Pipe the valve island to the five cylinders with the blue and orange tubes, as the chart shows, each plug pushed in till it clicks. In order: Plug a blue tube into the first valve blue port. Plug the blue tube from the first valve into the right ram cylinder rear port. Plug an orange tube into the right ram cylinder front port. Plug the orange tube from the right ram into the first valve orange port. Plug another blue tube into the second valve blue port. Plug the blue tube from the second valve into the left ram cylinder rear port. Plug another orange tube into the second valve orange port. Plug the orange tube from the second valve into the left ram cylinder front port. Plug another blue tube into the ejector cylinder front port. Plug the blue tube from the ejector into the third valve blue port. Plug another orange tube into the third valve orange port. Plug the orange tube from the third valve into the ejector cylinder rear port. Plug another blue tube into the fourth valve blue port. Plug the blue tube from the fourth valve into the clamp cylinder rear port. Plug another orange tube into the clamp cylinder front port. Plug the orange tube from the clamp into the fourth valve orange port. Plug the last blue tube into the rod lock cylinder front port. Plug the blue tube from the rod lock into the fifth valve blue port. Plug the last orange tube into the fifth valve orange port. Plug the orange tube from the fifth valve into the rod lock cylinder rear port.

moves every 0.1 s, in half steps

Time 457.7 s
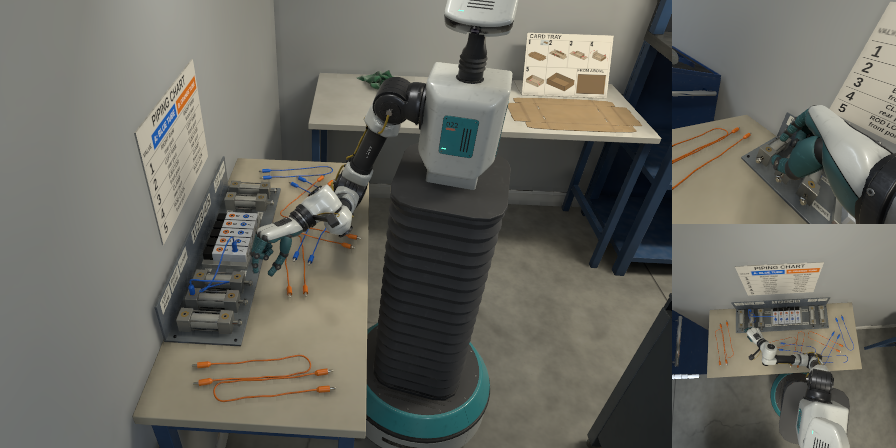C538 R466712474467581450422447465014t515527624i515567626m507543574r490541566l479539559e518721576

R572494480508442557500
R553496486502448552500
R537496490497456543500
R521498494495468529500
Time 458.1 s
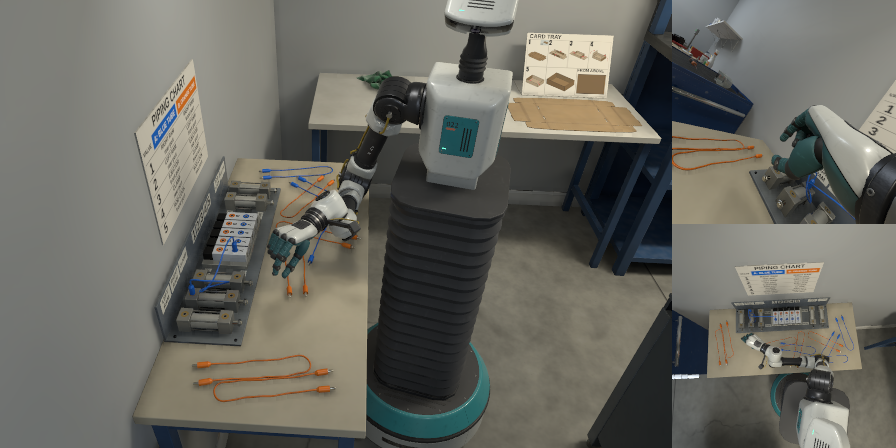C538 R475711472460569440459427445014t515527624i515567626m507543574r490541566l479539559e522721587

R512500497496478517500
hold
R504500498500496502500
hold
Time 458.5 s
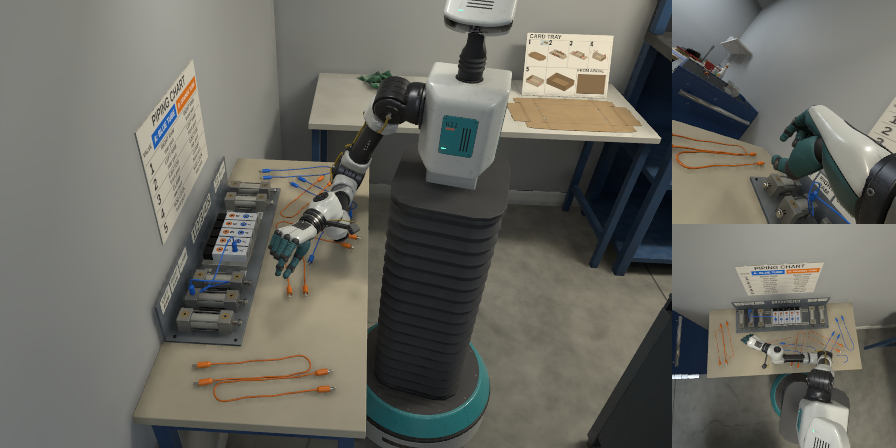C538 R476711472461566436466425443014t515527624i515567626m507543574r490541566l479539559e517717592

hold
hold
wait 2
R502498496
hold
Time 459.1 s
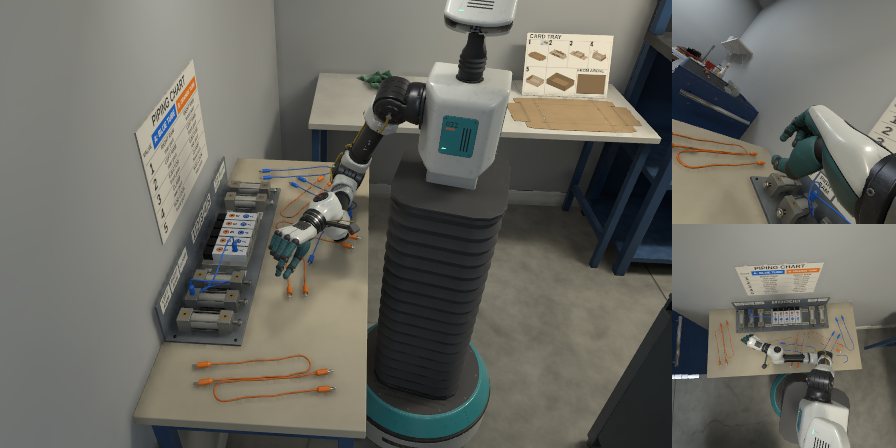C538 R476712472461566436466425443014t515527624i515567626m507543574r490541566l479539559e517717592

hold
hold
hold
B503504494
B508510485
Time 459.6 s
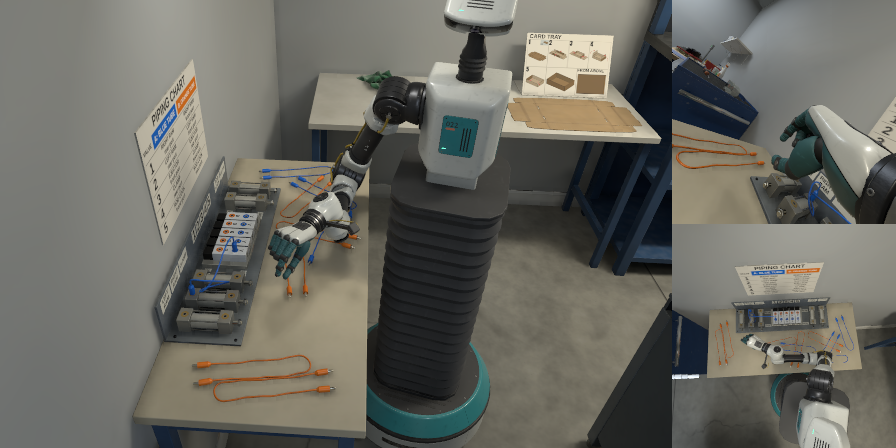C538 R475712472460566436466425443014t515527624i515567626m507543574r490541566l479539559e518717591

R505498493 B515517473
B521524463
B527531453
B533537444
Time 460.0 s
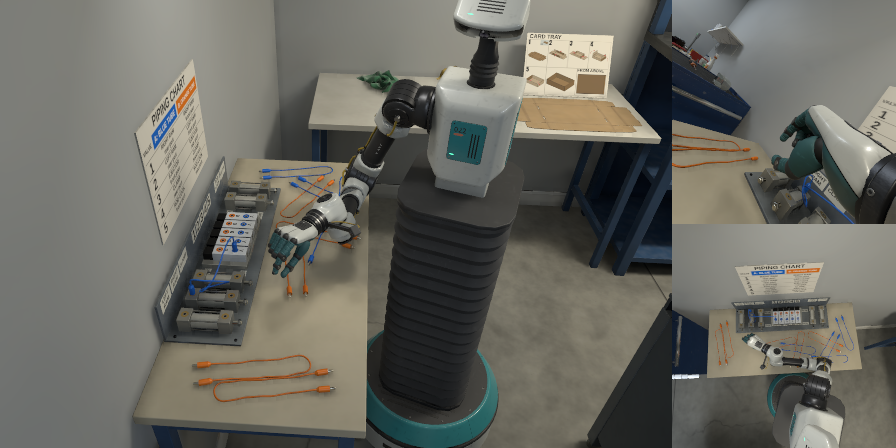C538 R474712473454566441460425447014t515527624i515567626m507543574r490541566l479539559e530718587

B537541436
B541544429
B544547426
B547550421
